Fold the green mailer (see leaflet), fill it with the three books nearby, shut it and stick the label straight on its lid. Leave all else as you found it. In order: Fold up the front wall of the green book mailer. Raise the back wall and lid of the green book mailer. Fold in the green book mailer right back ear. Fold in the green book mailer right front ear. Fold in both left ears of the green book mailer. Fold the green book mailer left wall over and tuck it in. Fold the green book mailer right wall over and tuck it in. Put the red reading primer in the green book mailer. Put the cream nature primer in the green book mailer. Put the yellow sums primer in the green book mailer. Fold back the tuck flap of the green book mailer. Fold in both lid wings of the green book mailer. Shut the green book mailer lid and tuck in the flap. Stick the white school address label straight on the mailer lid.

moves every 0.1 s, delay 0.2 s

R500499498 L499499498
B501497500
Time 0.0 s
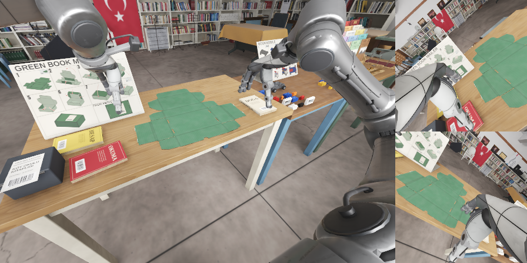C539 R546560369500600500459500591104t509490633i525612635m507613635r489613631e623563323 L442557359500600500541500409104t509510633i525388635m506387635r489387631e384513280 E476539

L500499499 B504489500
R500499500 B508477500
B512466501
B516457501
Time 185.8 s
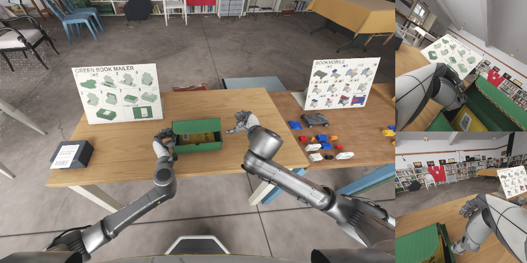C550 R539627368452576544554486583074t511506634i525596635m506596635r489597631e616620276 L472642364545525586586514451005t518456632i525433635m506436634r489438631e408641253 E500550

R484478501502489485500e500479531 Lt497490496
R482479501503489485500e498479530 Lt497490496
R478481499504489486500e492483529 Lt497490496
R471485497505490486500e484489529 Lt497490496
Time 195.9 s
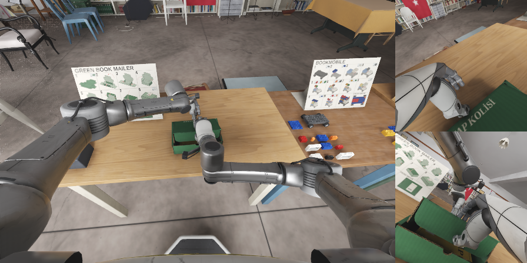C550 R501642364489584553494446584044t514521634i525580636m507582636r489580632e594618298 L499655405529593477487480403049t513481634i525416635m506417635r488416631e422582327 E500550

R490500496485499496500t500504499i500499499
R490499496481499496500t500503500m500497500e487490518
R495501496481499497500i500501500r500499500e492489516
R498502496481499497500t501508499i500498500m500495499e494489513
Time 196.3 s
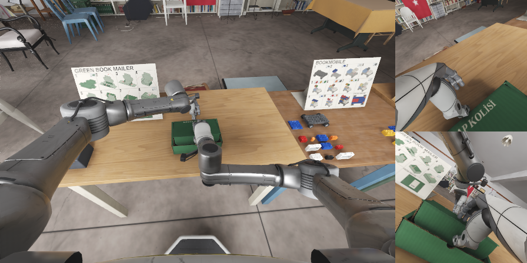C550 R498643363492591541492458590045t513520634i525580635m506582636r489579631e590617302 L499655405529593477487480403050t513482634i525416635m506417635r488416631e421582327 E500550

R499503497481499498500t500507499r500499500e494490512
R500505498481499498500t500507499i500496500m500494499r500499500
R500505499482499498500t500503499i500498500
R500505499488500499500t500501500m500496500r500499500
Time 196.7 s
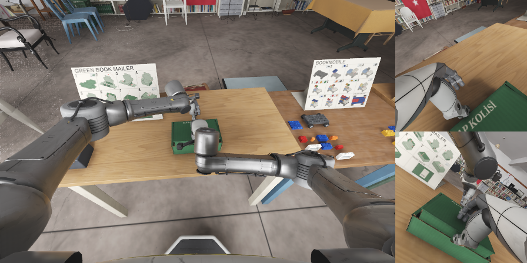C550 R498645361495599515490485598039t514525634i525578635m506582635r489578631e588613306 L499655405529593477487480403050t513483634i525416635m506417635r488416631e422582327 E500550

R500505499495500499500t499494501i500503500m500501500r500502500 Lt500502501
R500506498i500504500r500503500
R500505499499500500500
Rm500502501 Lt500501500
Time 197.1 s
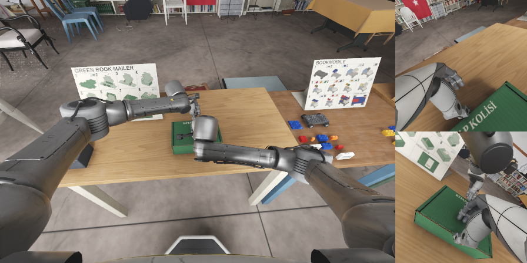C550 R498647360497600501489499599038t514524634i525578635m506579635r489579631e587612308 L499655405529593477487480403051t513483634i525416635m506417635r488416631e422582327 E500550

Rm500502501
R500499499 L500499499
hold
Rm500503502
hold
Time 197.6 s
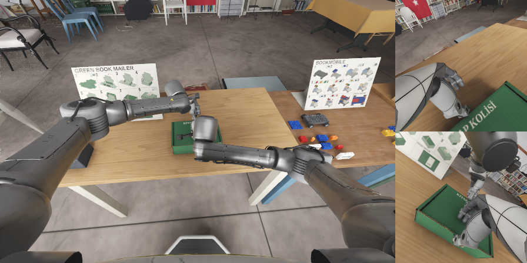C550 R498648360497600500489500599042t514521634i525580635m506579635r489581631e587612308 L499655405529593477487480403051t513483634i525416635m506417635r488416631e422582327 E500550

hold
R500502499m501503501 Lt500500499
R501503499
R501503499
Rm500504501 Lt500499500
hold
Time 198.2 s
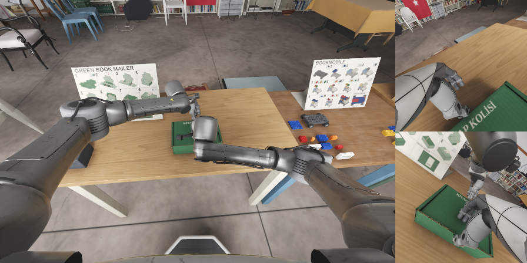C550 R498648360497600500489499599042t514521634i525580635m507579635r489581631e587612308 L499655405529593477487480403050t513483634i525416635m506417635r488416631e422582328 E500550

hold
R502491500t501504500i500498501m500498501r500496500 L493491504t500497500i500503500m500504500r500503500
R506480503498499501500t501508500i500494501m500494501r500493500 L484481508500501500500t501494500i500507500m500507500r500507500
R517475512497497503500t502510500i500491500m500489500r500490500 L474475506t501491501i500510500m500510500r500510500
R530477520496495505500t502511500i500489500m500488500r500489500 L466473500t501491501i500505500m500505500r500505500
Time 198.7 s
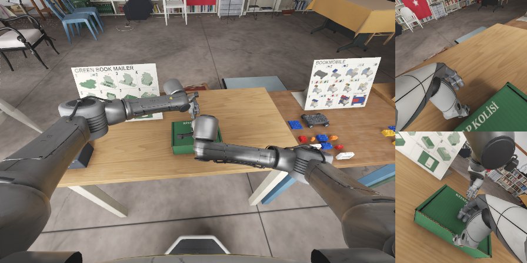C550 R499645361496600499489501599037t514525634i525578636m507578636r489577631e588610309 L496652407529593477486480403044t514480634i525419635m506420635r488419631e420579328 E500550

R539479525495494507500t501506500i500493500m500494500r500494500e540475499 L459473494t500497500i500505500m500504500r500504500
R543481527494494508500i500494500m500494500r500495500 L455474488i500501500m500501500r500503500
R544482529494494508500i500498500m500499500r500497500 L453479481t500494498i500504499m500503499e456483485
R543483529494494507500t500505499i500496499m500497499 L452483476t500499500i500501500m500501500r500500501
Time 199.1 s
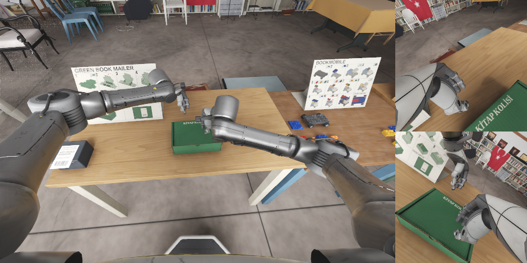C550 R516636372486599489479508598016t516534634i525567636m507566636r489567632e603601308 L476640405529593478486481403030t515473634i525427635m506427635r489427631e404573324 E500550

R543483529494494507500t500501500i500498500 L452486473500500500500t500497500i500502500m500501500r500500501
R540484527494495507500t500501500 L454489471502500501500t500491498i499506499m500503499
R526489516497497505500t500507498i499495499m500497499 L455494467505499501500t500501500i500500501m501500500r500501499
R510495505t500501500i500499500m500499500 L456497464508498502500i500498500m500499500
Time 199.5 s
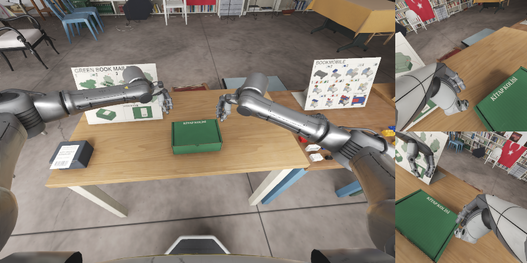C551 R533629384478595479470514594012t516536634i525564636m507565635r489565632e614590307 L457634394528594481487484402020t516466633i524431635m506429635r489427632e383567313 E500550

L456501462511497503500
Rm500501501 L457503461513496503500t500502501i500499500
Ri500501500 L459504461513496503500
L460504461513496503500e470505448
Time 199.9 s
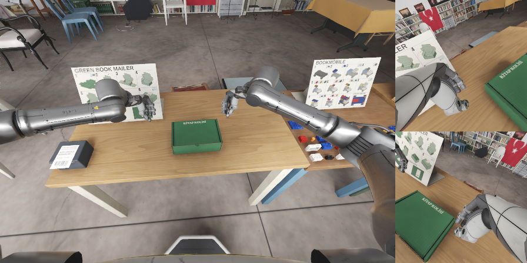C550 R534628384477595479470513594009t516538634i525563636m507564635r489565632e616589307 L440634381524597497492499400027t515471634i525428635m506428635r489427631e365569293 E500550

L460505461513496503500
L460505461514496503500
L459505461514496503500
L460505460514497503500
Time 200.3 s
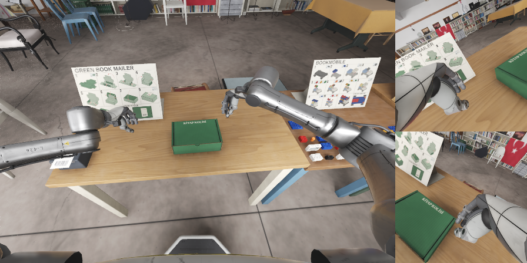C550 R534628384477595479470513594010t516537634i525564635m507564635r489565632e616589307 L422636366519597518498519402027t515471634i525428636m506427635r489427631e352570269 E500550

L460506461514497503500
L460506461514496503500
L459506461514496503500e499513434
L460506461515496503500e506521430
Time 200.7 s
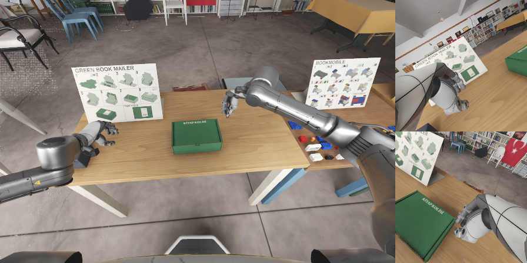C550 R534628385477595479470513594010t516537634i525564635m507564635r489565632e616589308 L405637351513591539501539408027t515471634i525428636m506427635r489427631e348573242 E500550

L460506462515496503500e518537423
L461506463514496503500e533552418
L468506470510497503500e536548435
L479504480507498502500e536544456
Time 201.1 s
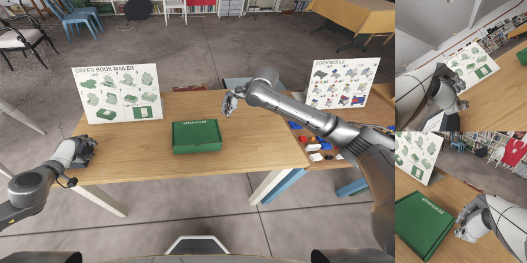C550 R534628385477595479470513594010t516537634i525564635m507564635r489565632e616589308 L386639335506580559504559419027t515471634i525428636m506427635r489427631e355586211 E500550

L485503487505498501500e544551466
L484504488504497501500
L484504485504498501500
L484503482505498501500
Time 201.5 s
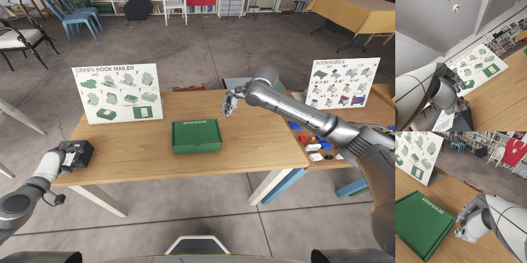C550 R534629385477595479470513594010t516537634i525564635m507564635r489565632e616589308 L380640330502576565504564424027t515471634i525428636m506427635r489427631e375609194 E500550

L476502476509497502500
L465504469512496503500
L460506464514496503500
L462505465514496503500
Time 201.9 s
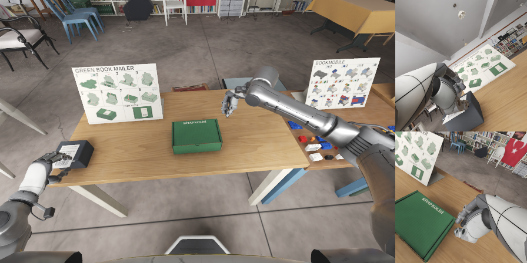C550 R534629385477595479470513594010t516537634i525564635m507564635r489565632e615589308 L368641321498568573505573432027t515471634i525428636m506427635r489427631e407631192 E500550

L476504477509497502500
hold
hold
hold
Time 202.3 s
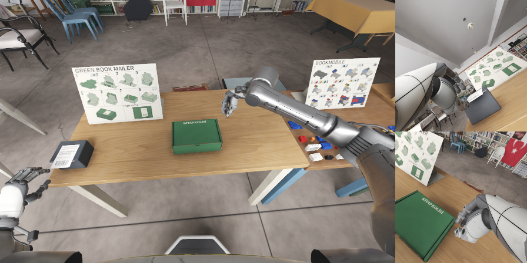C550 R534629385477595479470513594010t516537634i525564635m507564635r489565632e616589308 L358642311493557582505582443027t515471634i525428636m506427635r489427631e419637196 E500550

hold
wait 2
L500499500
hold
hold
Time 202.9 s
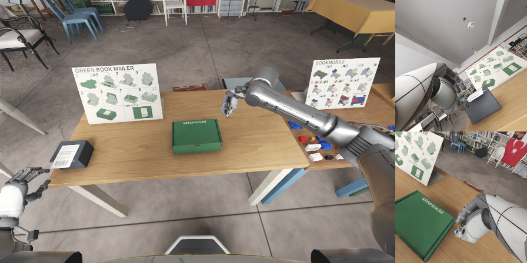C550 R534629385477595479470513594010t516537634i525564635m507564635r489565632e615589308 L358642312493558581505582443027t515471634i525428636m506427635r489427631e419637196 E500550

hold
L500508508
L499516518
L499517522
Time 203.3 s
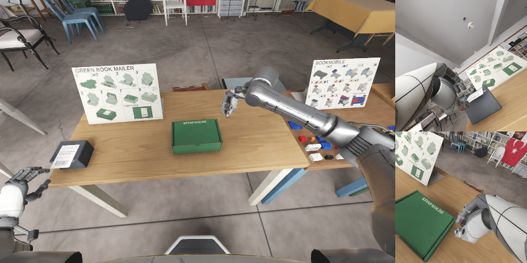C550 R534628385477595479470513594010t516537634i525564635m507564635r489565632e615589308 L358643313493558581505582443027t515471634i525428636m506427635r489427631e418638198 E500550

L499512520
L500506516
L500501514
L499500513
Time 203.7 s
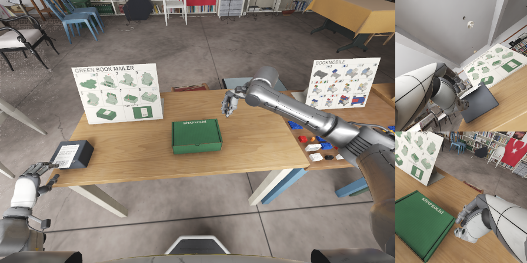C550 R534629385477595479470513594010t516537634i525564635m507564635r489565632e616589308 L357649323493558582505582443027t515471634i525428636m506427635r489427631e417640205 E500550

L499500513
L500499508
hold
hold
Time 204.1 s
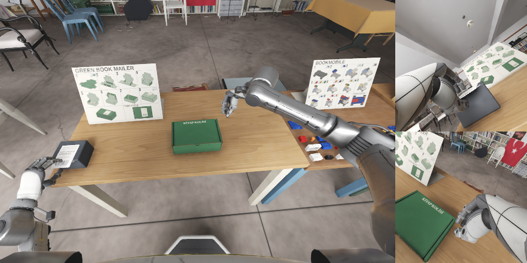C550 R534629385477595479470513594010t516537634i525564635m507564635r489565632e616589308 L357649327493558581505582443027t515471634i525428636m506427635r489427631e415641209 E500550

hold
L500499499
hold
Lt501496500i500504500m500503500r500502500
Lt501494500i500505500m500504500r500504500
Li500506500m500504500
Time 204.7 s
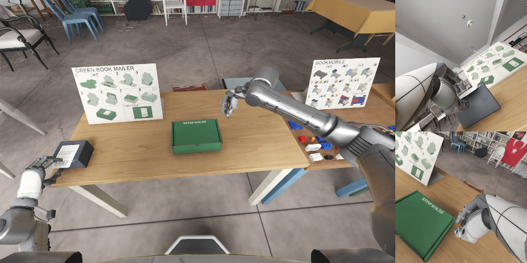C550 R534629385477595479470513594010t516537634i525564635m507564635r489565632e616589308 L357649327493558581505582443027t515471634i525428636m506428635r489427631e415641209 E500550

Lt501495500i500506500m500504500r500504500
Lt501496500i500506500m500504500r500504500
Lt501496500i500506500m500504500r500504500
Lt501496500i500506500m500505500r500504500
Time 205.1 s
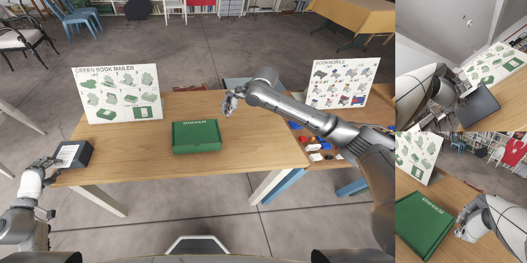C550 R534629385477595479470513594010t516537634i525564635m507564635r489565632e616589308 L357649327493558581505582443012t516463634i525436636m506433635r489433631e415641209 E500550

Lt501496500i500506500m500505500r500504500
Lt501496500i500505499m500505500r500504500
Lt501495500i500502499m500505500r500504500
Lt501494500m500505500r500504500
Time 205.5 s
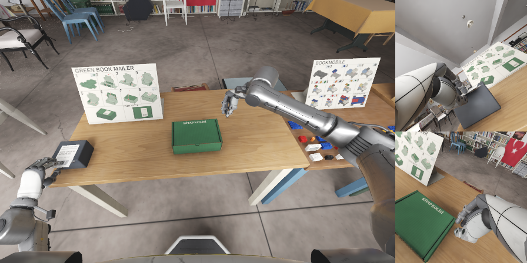C550 R534629385477595479470513594010t516537634i525564635m507564635r489565632e615589308 L357649327493558581505582443004t517460635i525441636m506439635r489437631e415641209 E500550

Lt500498499i499503499m501500500r500505500
Lt501493497i499506498m500501498r500507500
Lt501489496i498509498m500502498
Lt501486495i498509497m500503498
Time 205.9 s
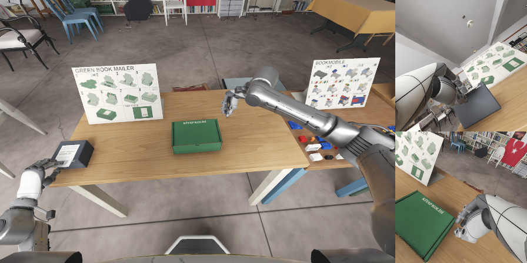C550 R534629385477595479470513594010t516537634i525564635m507564635r489565632e615589308 L357649327493558581505582443002t517459635i525442636m507441636r489443631e415641209 E500550

Lt501486495
Lt501486495
Lt501487496r500503498
Lt501488496
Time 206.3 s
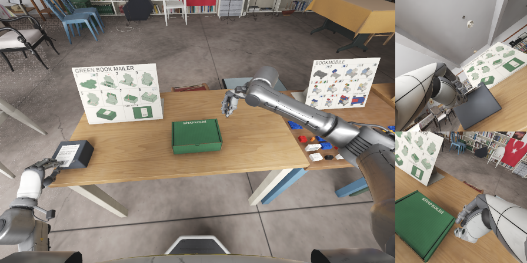C550 R534629385477595479470513594010t516537634i525564635m507564635r489565632e615589308 L357649327493557582505582443000t517458634i525443636m507442634r488445632e415641210 E500550

Lt501488496
Lt501488496
L501497498t501488496m499502500e502501501
L501490497t500488496e499499497
L501482494t500489496
L501475490t500489496i499509497
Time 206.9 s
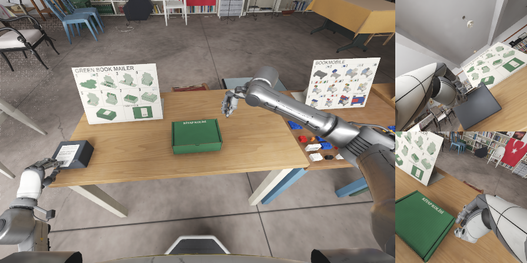C550 R534629385477595479470513594010t516537634i525564635m507564635r489565632e616589308 L357648327493557582505582443000t517457634i525443636m506442634r488445631e416641209 E500550

L501467489t500490497m500503499r501500500
L501461490t500491497r500499501
L506459493t499490497i498507497m500504498
L515459497t499490496
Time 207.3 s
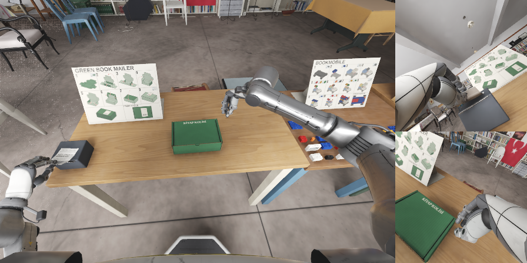C550 R534628385477595479470513594010t516537634i525564635m507564635r489565632e616589308 L357637324493558581505582442000t518456634i525445636m506442635r489447630e409636201 E500550

L528469503t499490496r500501500e490489486
L540484510t499490496
L547495515t499490496
L550499516t499490497r500501500
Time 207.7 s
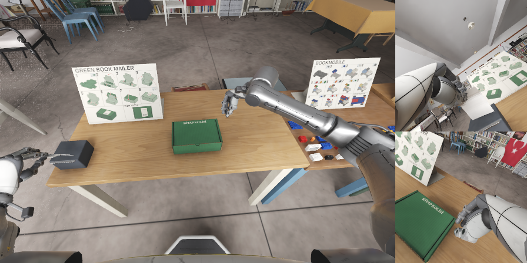C550 R534628385477595479470513594010t516537634i525564635m507564635r489565632e616589308 L365622324493558581505581442000t518456634i525445635m506442635r489447631e404631194 E500550

L549499517t499490497
L549498517t499490497
L550498516t499490496r500501500
L549500515t499491496
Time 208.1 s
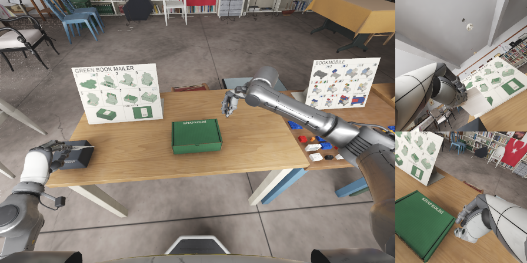C550 R534629385477595479470513594010t516537634i525564635m507564635r489565632e615589308 L386622332492558581506582443000t518456634i525444635m506442635r489448631e394625193 E500550

L548501516500500500500t499491496
L549500516t498491497r500501499e496513535
L550499516t498490497e504518537
L549499515t498490497i499506498r500501500e512521537
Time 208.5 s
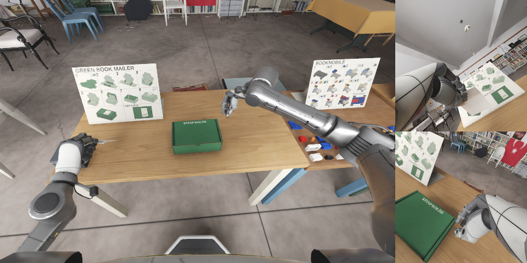C550 R534629385478595479470513594010t516537634i525564635m507564635r489565632e616589308 L410622340493557582506582443000t518456633i525445635m506442635r489449631e382622204 E500550

L549499516t498490497r500499500e519524538
L549499516500500500500t498491497e524525538
R500499499 L549499516t498491497r500501500e528524537
L549499516t498491497r500499500e531522536
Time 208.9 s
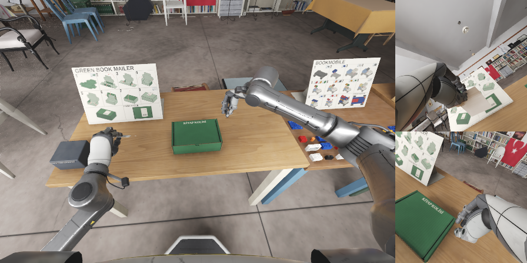C550 R534629385477595479470513594010t516537634i525564635m507564635r489565632e616589308 L428622346492557582506582443000t518456634i525444636m506442635r489449630e390632220 E500550

L549499516t498491497e534520535
L549500516t498491497r501500500e537518534
L548499516t498491497r500499500e539515532
L548499516t498491497e539512531
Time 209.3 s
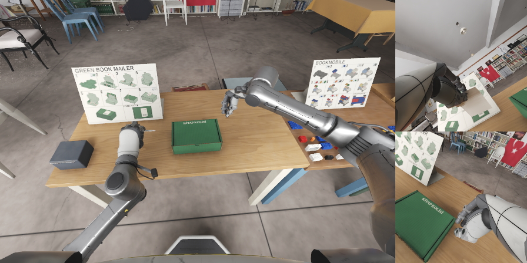C550 R534629385477595479470513594010t516537634i525564635m507564635r489565632e615589308 L452623355492557581506582443000t517456634i525445636m506442635r489448630e405641234 E500550

L548499516t498491497e540510530
L548499515t497491497e540507529
L549499515t497491497e532502535
L549499516t497491497e519495547
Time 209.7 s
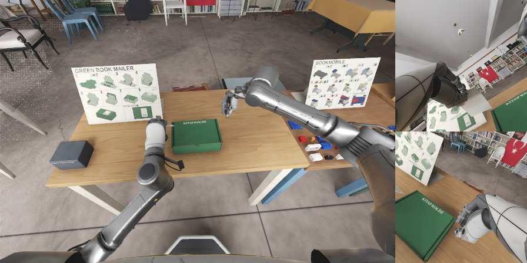C550 R534629385477595479470513594010t516537634i525564635m507564635r489565632e615589308 L470622361492557582506582443000t517456634i525445636m506442635r489448630e422645246 E500550

L548500517t497491497e511489556
L546500516t497491497e517488551
L536499512t497491497e521492532
L518498504t497491497e514496513
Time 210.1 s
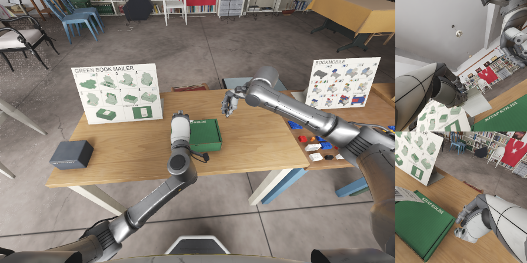C550 R534628385477595479470513594010t516537634i525564635m507564635r489565632e615589308 L491623369492557582506582443000t517456634i525445636m506442635r489447630e430642267 E500550

Lt497491497
Lt497491497m500504498
Lt497491497
L499499500500500500500t497491497
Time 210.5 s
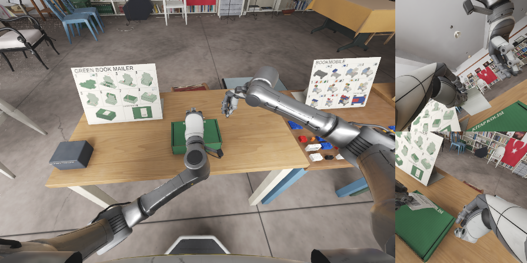C550 R534629384477595479470513594010t516537634i525564635m507564635r489565632e615589308 L498623371492557582506582443000t517456634i525445636m506442635r489447630e433641270 E500550

R497500500 L499501500t497491497
R481502499500500499500 L499507499t497491497
R463505499500500498500 L498514498t497491497
R454507499501500497500 L498517497t496491497
